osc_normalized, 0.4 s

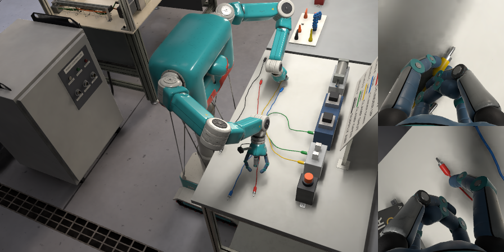R 420 -311 100, 12 -54 -84, -16 82 -55, 0, tips 0 16 98, 23 0 123, 0 -16 74, -23 0 123. L 319 360 15, 5 54 -84, 5 84 55, 0, tips 0 -16 98, 9 0 124, 0 15 74, -13 0 126. Base. Camera 754 -1122 1437, -41 52 -75, 88 45 -16

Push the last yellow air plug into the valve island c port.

[0.000, 0.000, 0.000, 0.000, 0.000, 0.000, 1.00, 0.000, 0.000, 0.000, 0.000, 0.000, 0.000, 0.000, 0.000, 0.000, 0.000, 0.000, 0.000, 0.004, -0.006, 0.071, 0.000, 0.000, -0.007, 1.00, 0.000, 0.000, 0.000, 0.000, 0.000, 0.000, 0.000, 0.000, 0.000, 0.000, 0.000, 0.000, 0.000, 0.000, 0.000]
